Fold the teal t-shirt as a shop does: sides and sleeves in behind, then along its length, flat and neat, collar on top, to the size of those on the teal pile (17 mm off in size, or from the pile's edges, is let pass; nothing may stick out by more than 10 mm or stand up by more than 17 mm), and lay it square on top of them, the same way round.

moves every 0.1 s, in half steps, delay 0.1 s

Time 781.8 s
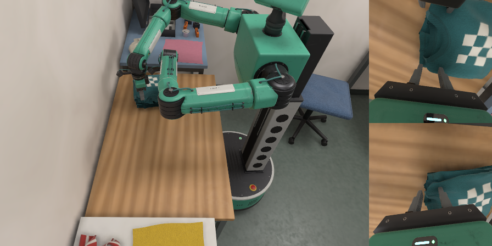C551 R452736486504600499474502597041e488652566 L481737497494600497474502597041e494668408

R502518500 L502516500
R502516500496500500500 L502516500498500500500
R502516500 L502516500498500500500
R502510500498500500500 L502510500
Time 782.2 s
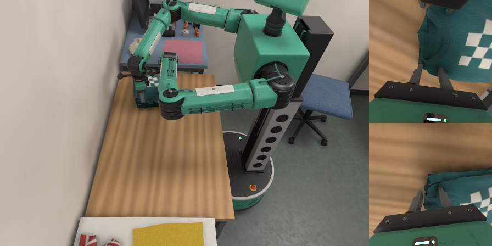C551 R452741486504600496474505596041e488655567 L481742497494600495474503597041e495670409

hold
hold
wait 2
R502498500498500500495 L502498500500500500495
R500496502488500496500 L500498502
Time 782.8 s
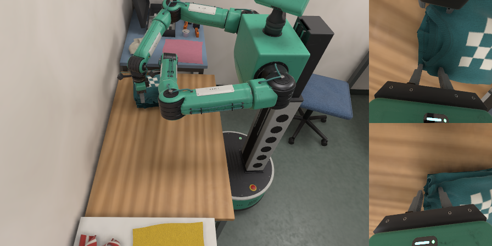C551 R452742486504600496474505596041e488656567 L481743497494600495474503597041e495671410

R500494504478500495494 L500498504500500500494e498496510
R500496508474500493500 L500500506
R500496508478500493493 L500498506500500500492
R500496508486500496500 L500498506498500498500
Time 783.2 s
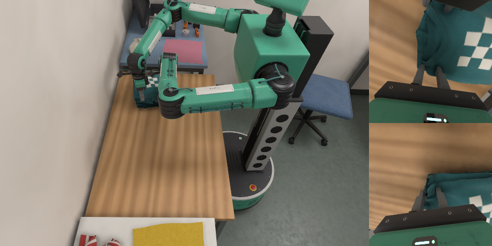C551 R452741487508598483474518595030e490659574 L481743498494600495474504597030e494670411

R500498504494500498494 L500498506496500498495
R502500506500500500500 L500498506
R500498504504500500500 L500498506
hold
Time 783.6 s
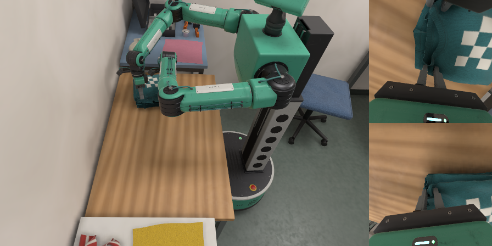C551 R451741488510597477475525594017e491661578 L481743499495600493474506596017e494670413

R502498500
hold
R502500500
hold
hold
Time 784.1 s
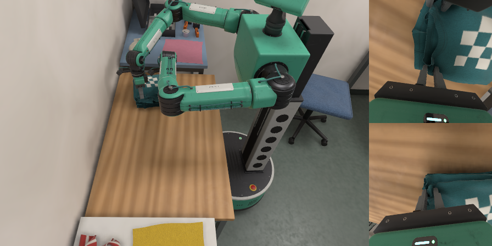C551 R451740489510597479475523594017e491660577 L481743500495600493474506596017e494670414

R502500498
L502498498
R502500498
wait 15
R502500502508500504494 L500500500502500502493
R502500504514500506491e491480474 L500500504504500502491e500504500
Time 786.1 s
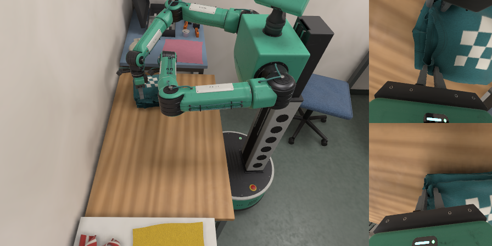C551 R451741488510597479475523594017e491660577 L481742500495600493474506596017e494670414

R500498504516500505494 L500500506506500502495
R498498506516500503500 L500498506
R500500504514500504500 L500498504504500502500
R500500502512500504500 L502498502506500502500
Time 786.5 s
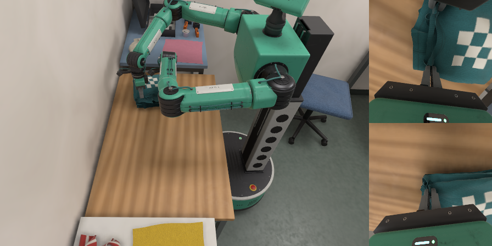C551 R451741489507599489474512596006e490656573 L480743501494600496474502597004e494671413

R500496500512500504500 L502494498508500502500
R498492498512500504490 L500490496508500502500
R498490496514500506500 L498488496508500502500
R498490496514500506500 L500488496508500502500
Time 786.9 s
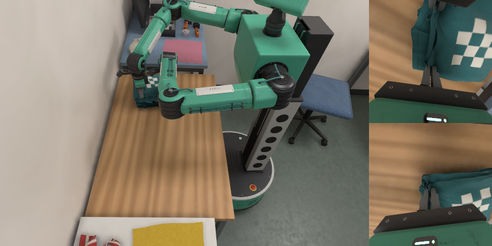C551 R451740490504600498474504596005e489654569 L480742501492600501474498597004e494671410

R498488494514500504500 L500488496506500502500
R498488496514500504500 L500488496506500502500
R500492496
L502496498
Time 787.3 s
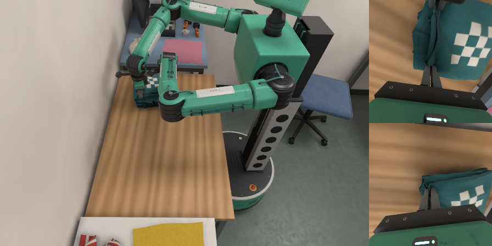C551 R450738489502600508474493596004e488651563 L479740500491599505474493596004e495671407

L502498500
hold
R502498500
hold
